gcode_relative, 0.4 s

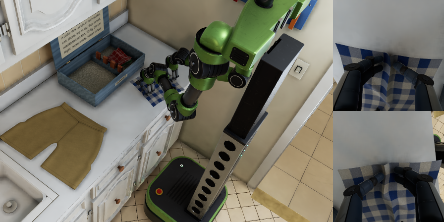R 445 -217 15, -4 -3 -100, -97 24 3, 21, tips 0 -18 143, 12 19 145, -12 20 145. L 483 -20 15, -2 0 -100, 98 -19 -2, 21, tips 0 19 143, 12 -19 145, -12 -19 145. Base. Camera -259 1169 1539, 28 -58 -77, -79 -59 15

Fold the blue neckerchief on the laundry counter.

T1 G91 G1 X-0.3 Y0.9 Z-0.4 A0.0 B0.0 C0.0 S24.8
T1 M100 (thumb) 0.0 -1.4 1.1
T2 G91 G1 X0.2 Y0.8 Z-0.5 A0.0 B0.0 C0.0 S25.3
T2 M100 (thumb) 0.0 1.6 -0.1
T2 M100 (index) 0.0 -0.9 0.9
T2 M100 (middle) 0.0 0.3 0.2
